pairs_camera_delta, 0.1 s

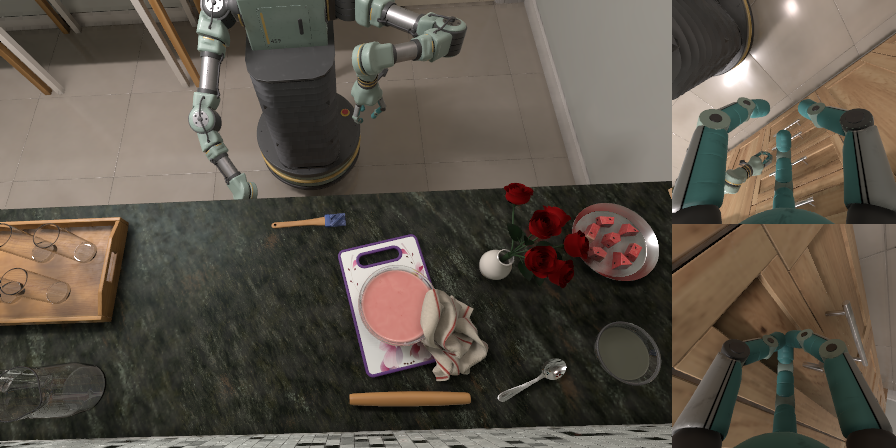R -273 88 1451, 21 85 49, 87 -39 29, 0, tips 0 -6 146, 8 5 147, -5 6 147. L 98 -363 1239, 4 36 93, 99 13 -9, 35, tips 0 26 147, 22 -13 146, -22 -13 146. Base. Camera 1899, -4 -35 -93

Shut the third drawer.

R: position x=+0 y=-2 z=+1 rotation rx=+0.3 ry=-0.1 rz=+0.0 thumb thumb_x=+0 thumb_y=+1 thumb_z=-1 index index_x=-3 index_y=-1 index_z=-2 middle middle_x=+3 middle_y=-3 middle_z=-2 | L: position x=+0 y=+0 z=+0 grip=+1 thumb thumb_x=+0 thumb_y=+0 thumb_z=-1 index index_x=+0 index_y=+0 index_z=+0 middle middle_x=+0 middle_y=+0 middle_z=+0 | base forward=+0 left=+0 turn_left=+0.0
